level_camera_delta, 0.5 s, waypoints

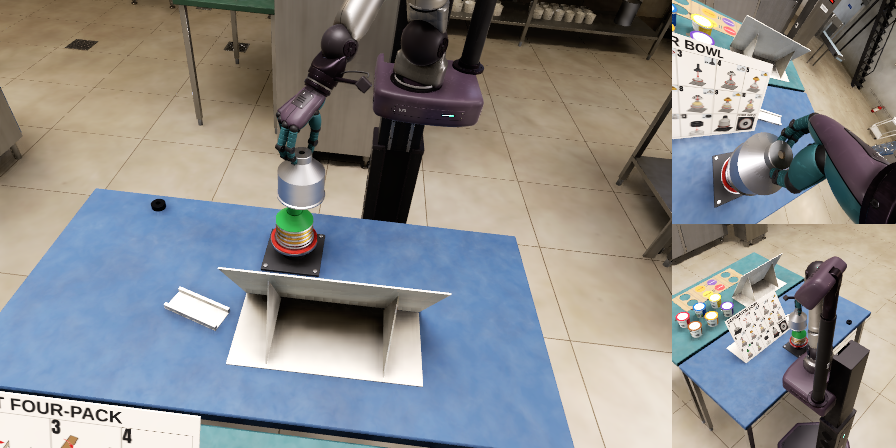R -37 572 831, 1 100 0, -72 0 -69, 37, tips 15 20 124, 24 74 125, 6 72 125, -10 43 56, -22 42 51. Base. Camera 893, 5 68 73, 100 -7 0

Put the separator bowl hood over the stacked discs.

R488500501500500501485t502524494i498486497m499490497r500500500l501499500
